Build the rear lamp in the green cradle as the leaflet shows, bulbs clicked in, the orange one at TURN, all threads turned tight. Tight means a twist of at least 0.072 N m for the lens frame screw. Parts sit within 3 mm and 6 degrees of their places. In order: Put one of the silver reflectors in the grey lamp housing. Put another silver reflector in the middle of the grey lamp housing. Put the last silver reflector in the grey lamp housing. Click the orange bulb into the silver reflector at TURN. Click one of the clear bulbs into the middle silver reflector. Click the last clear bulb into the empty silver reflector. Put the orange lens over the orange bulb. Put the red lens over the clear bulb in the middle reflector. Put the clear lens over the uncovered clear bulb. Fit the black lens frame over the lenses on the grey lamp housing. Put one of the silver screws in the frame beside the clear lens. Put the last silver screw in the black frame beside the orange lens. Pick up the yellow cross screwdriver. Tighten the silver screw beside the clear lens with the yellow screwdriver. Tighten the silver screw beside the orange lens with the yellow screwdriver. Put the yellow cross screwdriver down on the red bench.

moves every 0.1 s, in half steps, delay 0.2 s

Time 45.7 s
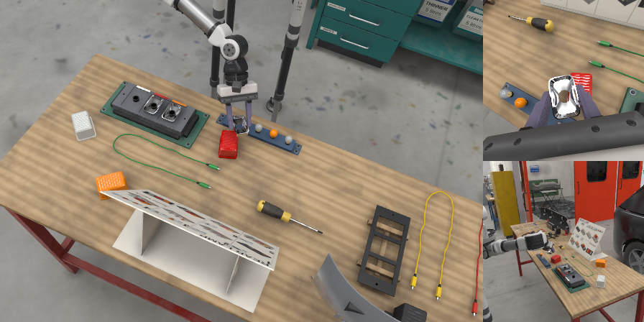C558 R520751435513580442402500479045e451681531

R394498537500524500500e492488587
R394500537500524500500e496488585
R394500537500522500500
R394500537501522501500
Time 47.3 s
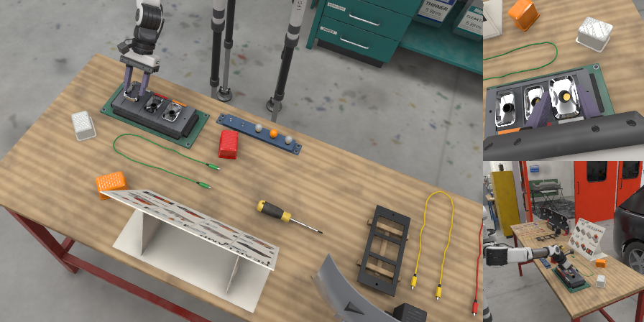C558 R438755464477581446408500540045e451680583

hold
R500502500500502500500
R501512499
R503522500
R500524500
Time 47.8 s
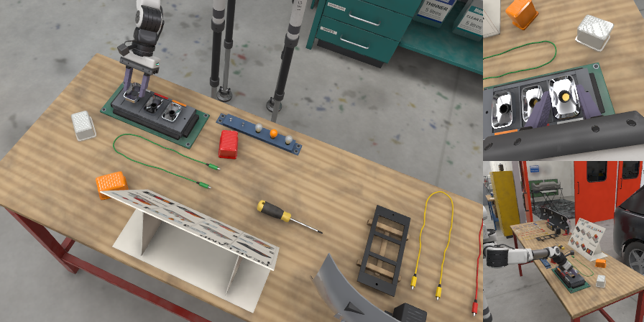C558 R438756464476581446408500540045e451681582

R500520500
R500514500
R500510500
R500506500
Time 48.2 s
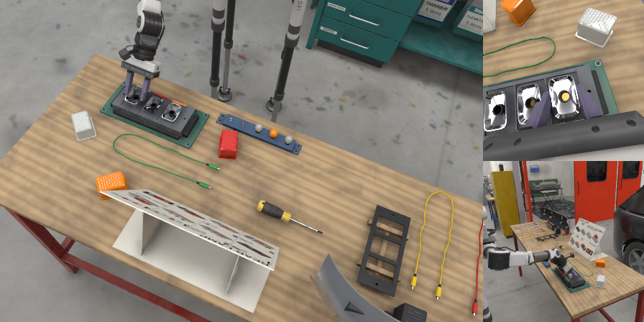C558 R438761464476581446408500540045e450685582

hold
hold
hold
R500500500497500500508
hold
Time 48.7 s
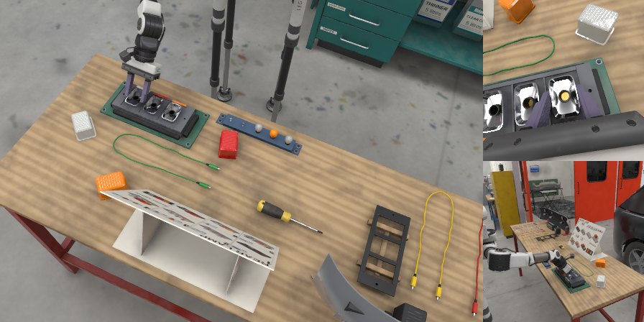C558 R438762464476581446408500540045e449686581

R500498500500500500500
R500498500
hold
hold
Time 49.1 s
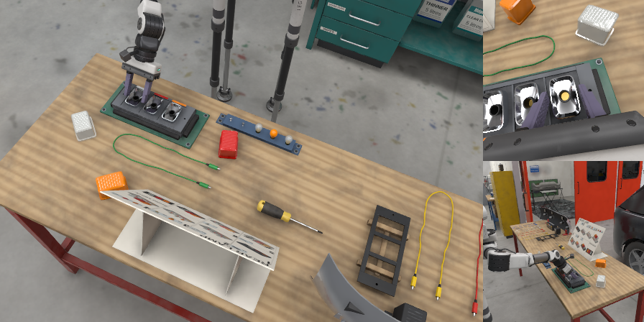C558 R438762464476580446408500540053e450686582

R500488500
R500476500
R500468500
R503468500
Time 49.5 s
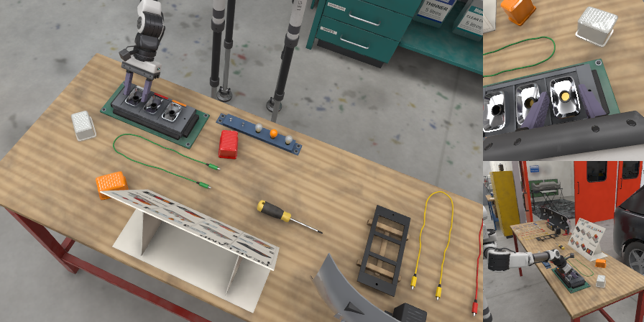C558 R438760464476580446408500540053e450685582

R514476496500496500500e506474500
R531488493500492500500e503482494
R557488487500484500500
R581482481500478500493
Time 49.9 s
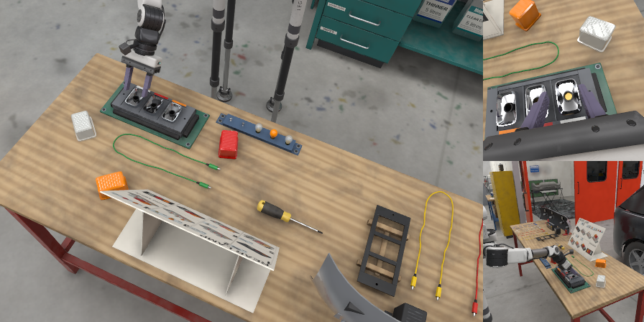C558 R440754464477580445408500539053e451680582

R597480479501474499500
R601482478501472499500
R604482477500472500500
R604484477500472500500e497484462
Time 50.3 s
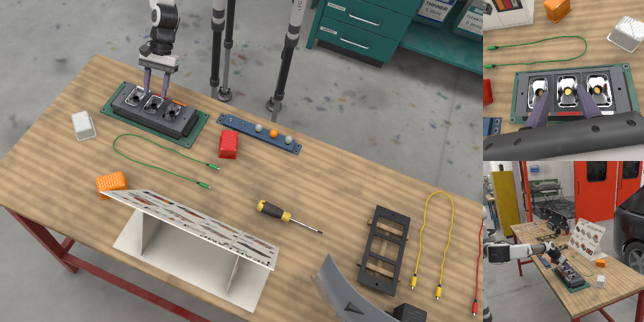C558 R461750459488581442402500520046e451677578

R604488477500470500500e498484455
R605490479501470499500
R605492479501472499500
R605494479500472500500
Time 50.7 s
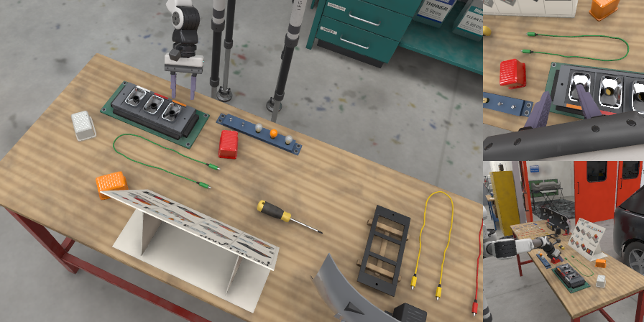C558 R481748455499581441400500501046e450674572

R605498479500472500500
R605500479500472500500
R605502479500472500500e504500418
R605504479500472500500e508500413
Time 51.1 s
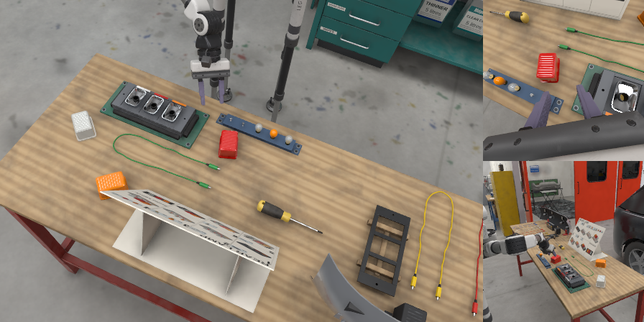C558 R504747450511581443402500480046e449674558

R605506479501470499500e512504412
R604510480501470499500
R604512480500472500500
R599516479500474500500
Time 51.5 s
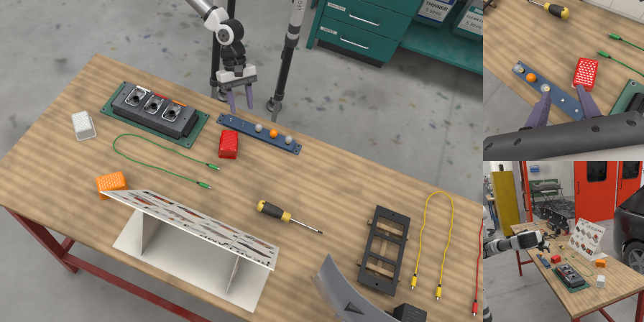C558 R530748445525582448410500457046e451675535

R584522481500478500500
R566530484500482500500
R539532489500490500500
R517528493500496500500e511514475
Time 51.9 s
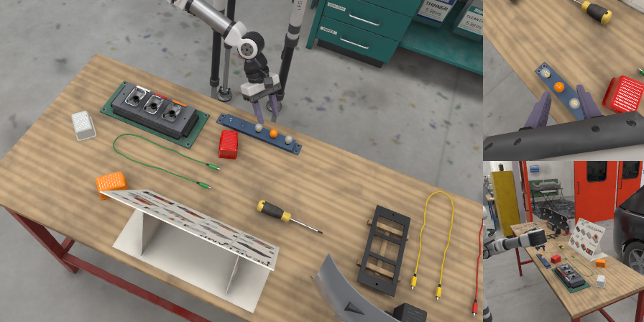C558 R547752441532582453418500443046e455679520

R504516496
hold
hold
hold
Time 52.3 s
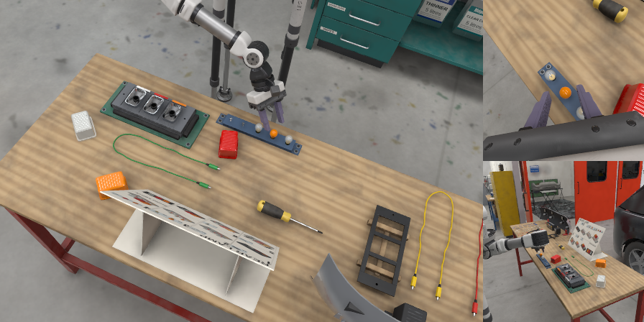C558 R551757440534582454419500441046e458682514

hold
R501514499
R504530496500500500486
R507538493
R507536493
R504528493
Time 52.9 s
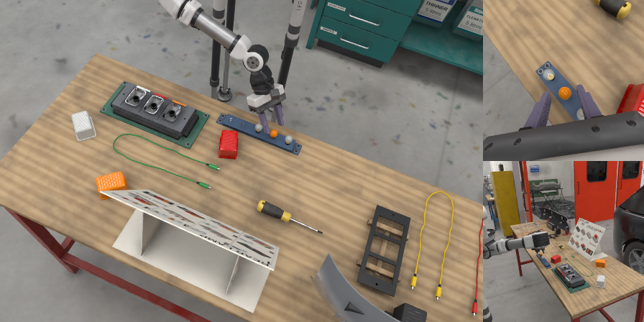C558 R551761439534582454419500441046e458685513

R501518496
R501508499
hold
hold
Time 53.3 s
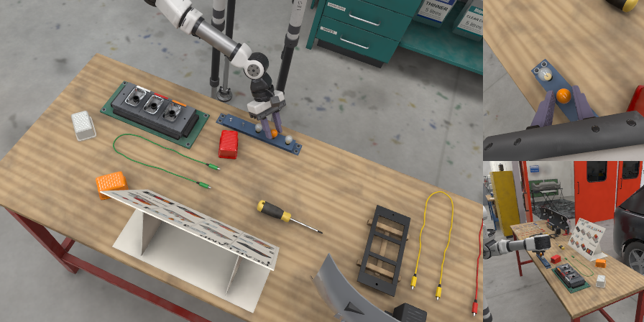C558 R552766438534582454419500441032e458690510

R500500500500500500468
hold
hold
hold
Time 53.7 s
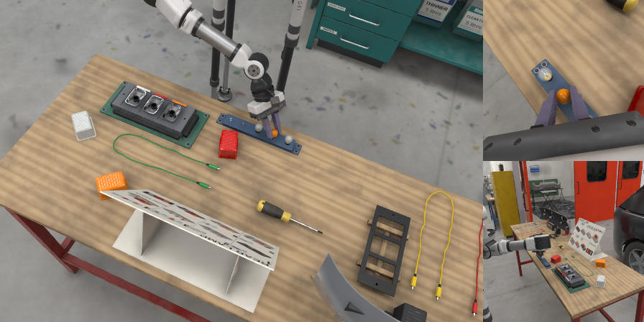C558 R552767438534582454419500441023e458690510

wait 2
R500486500
R500472500
R500462500
R499460501e503462508
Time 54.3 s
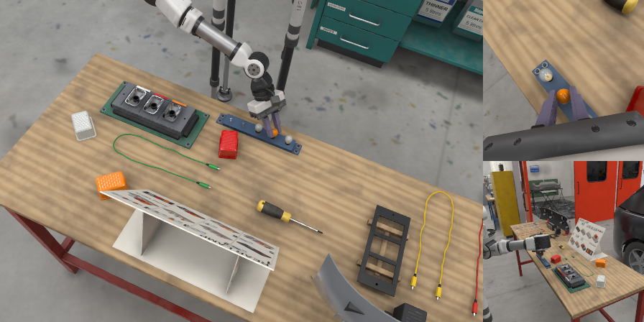C558 R552765438534582454419500441022e458690510

R492458500500506500500
R480456501500514500500
R462448503500522500500
R441442506500530500500
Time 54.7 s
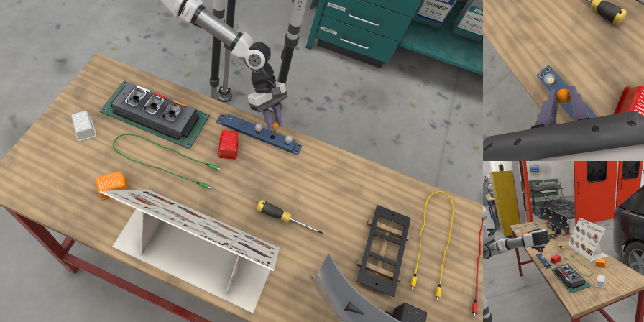C558 R551756438532582453418500443022e459682512

R420454511500534500500
R406470512500534500500
R399480514500534500500e470504578
R395484516500536500500e470522578
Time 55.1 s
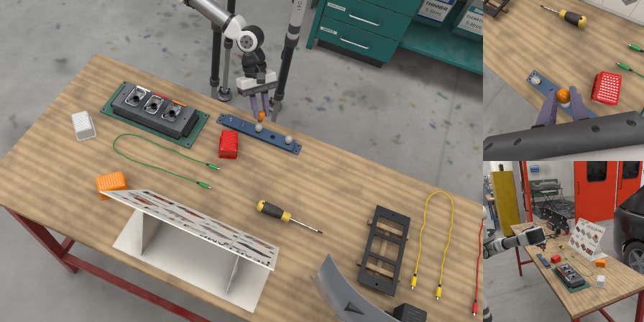C558 R534744440519582446406500466022e454675527

R395486516500536500500
R395486516500534500500
R395490516500534500500
R395494516500536500500
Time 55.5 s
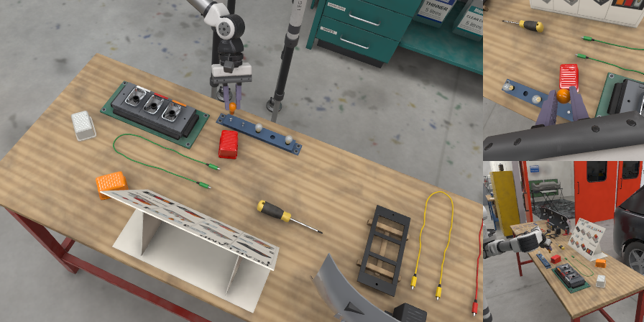C558 R514741443507582443401500489022e449677540

R396502517501534501500
R396508517501534501500
R396516517499536501500e499502543
R400524518499534501500
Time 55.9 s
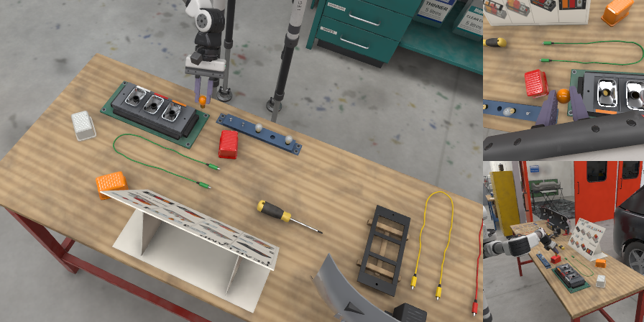C558 R491741447492582444401500514022e448677555

R417532514500528500500
R438540512500520500500
R465538506501512501500
R487530502
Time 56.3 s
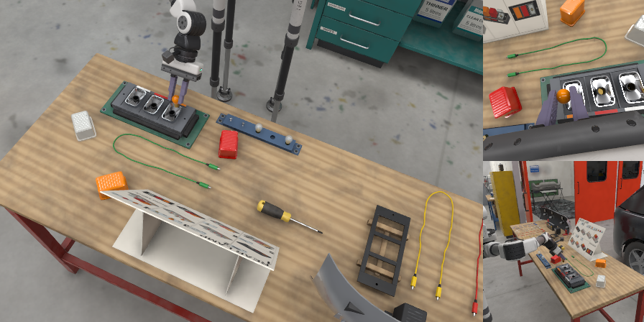C558 R471747450479582446407501537022e447679563

R500518500
hold
hold
hold
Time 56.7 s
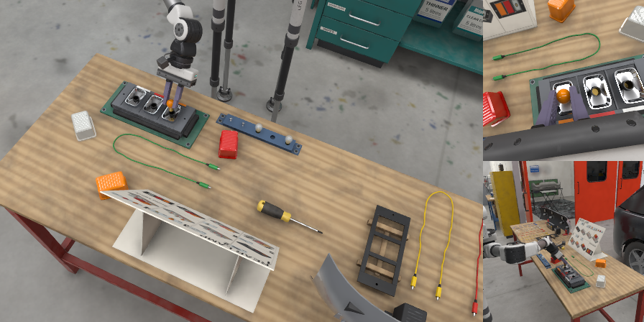C558 R468752451477582448408500540022e447683563

R501506499499500499500
R501514499
R500518500
R500516500
R500512500
